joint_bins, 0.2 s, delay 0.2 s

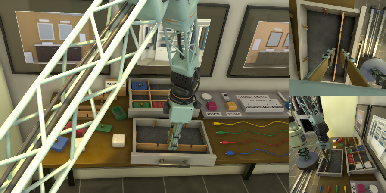R joints 37 52 99 0 30 57, 674 -489 816, 0 0 -100, -100 7 0, 26. Torso joints 148. Camera -110 -226 1633, 80 -13 -58, -10 -99 7

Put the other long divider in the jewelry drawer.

121 124 125 128 135 135 38 128
